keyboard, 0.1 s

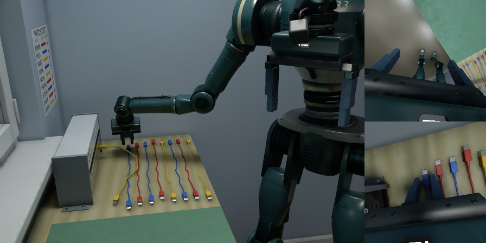R -245 576 1426, -7 87 49, 99 -1 15, 24. L 191 189 573, 0 100 0, -73 0 68, 110. Base. Camera 615, -1 33 94, 100 4 0

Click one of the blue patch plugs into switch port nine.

R> f6
